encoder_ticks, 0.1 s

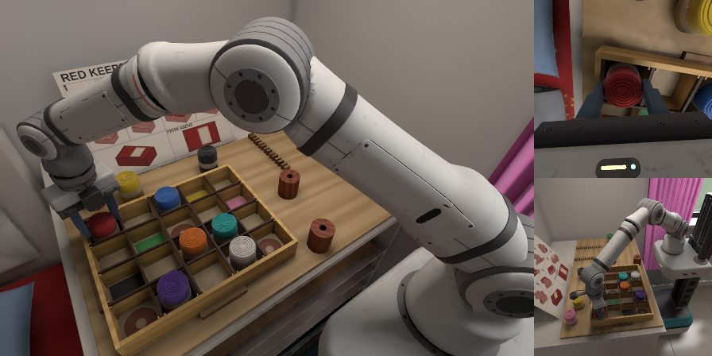R joints -40 54 66 0 61 25, 581 444 86, -1 0 -100, 26 -96 0, 53. Torso joints 520. Base. Camera 75 399 593, 58 -44 -68, -57 -82 5
1589,2657,2797,2052,2741,2332,53,520,0,0,2048

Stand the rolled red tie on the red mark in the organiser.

1589,2656,2797,2052,2741,2332,72,520,0,0,2048
